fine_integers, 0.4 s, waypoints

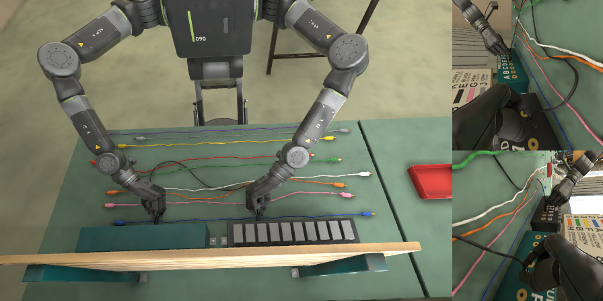R 631 -208 60, 72 2 -69, -1 100 2, 0, tips 16 35 124, 16 57 127, 7 43 70, -10 41 62, -22 40 56. L 635 120 60, 72 -4 -70, 3 100 -2, 1, tips 16 -35 124, 16 -59 125, 6 -44 72, -10 -40 63, -22 -40 55. Base. Camera 832 32 809, -50 -1 -87, 4 100 -3
63078,-20810,6004,-43,23380,242,0,1558,3492,12440,1616,5716,12651,669,4252,7016,-1025,4071,6153,-2183,4002,5578,63496,11996,6006,280,23395,-394,118,1558,-3502,12450,1618,-5868,12515,620,-4372,7167,-1009,-3980,6340,-2196,-3989,5536,0,0,0

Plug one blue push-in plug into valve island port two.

63021,-20860,6051,-43,23371,238,983,1503,2952,12452,1496,6404,12529,618,4330,7380,-1025,4055,6458,-2087,3956,5927,63506,12019,6062,271,23379,-386,955,1452,-2874,12433,1507,-6371,12504,599,-4382,7454,-1016,-4055,6560,-2098,-3930,5900,-25,-3,-1
